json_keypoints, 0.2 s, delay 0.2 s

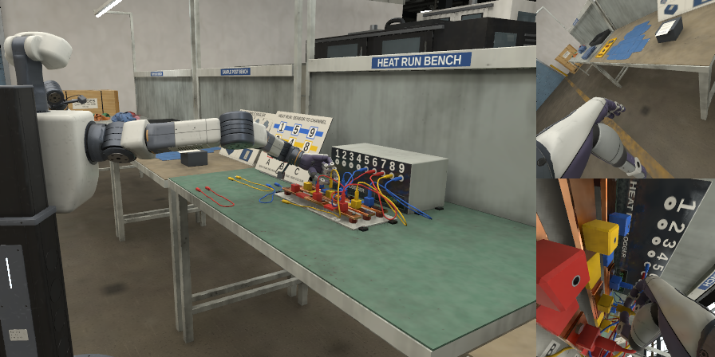R 215 -874 905, -76 -44 -47, 48 -87 3, 1, tips 18 35 106, 19 57 108, 7 44 65, -10 42 58, -21 41 53. L 582 128 1003, 0 0 -100, -100 0 0, 96, tips 15 12 123, 21 -106 124, 4 -106 125, -13 -107 122, -28 -104 102. Base. Camera -1149 -610 1252, 97 -3 -23, -3 -100 0
{"right": {"points": [306.8, -821.0, 961.1, 210.1, -865.1, 904.3, 220.1, -883.0, 905.0], "thumb": [18.2, 35.1, 106.3], "index": [19.0, 56.8, 107.7], "middle": [6.5, 44.4, 64.9], "ring": [-9.9, 42.5, 57.8], "little": [-21.5, 41.3, 52.6]}, "left": {"points": [582.0, 128.1, 1123.0, 524.0, 128.0, 1003.0, 640.0, 128.1, 1003.0], "thumb": [15.1, 12.0, 123.1], "index": [21.1, -105.7, 124.2], "middle": [4.0, -106.2, 125.3], "ring": [-12.5, -106.9, 121.5], "little": [-28.1, -104.4, 102.2]}, "base": [0.0, 0.0, 0.000]}

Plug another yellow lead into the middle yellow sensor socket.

{"right": {"points": [307.0, -821.3, 956.9, 210.4, -865.5, 900.2, 220.1, -883.0, 900.8], "thumb": [19.1, 44.1, 102.3], "index": [20.0, 48.8, 103.7], "middle": [6.5, 44.4, 64.8], "ring": [-10.0, 42.1, 58.0], "little": [-20.9, 40.6, 53.6]}, "left": {"points": [582.0, 127.9, 1123.0, 524.0, 127.8, 1003.0, 640.0, 127.9, 1003.0]}, "base": [0.1, -0.2, 0.000]}
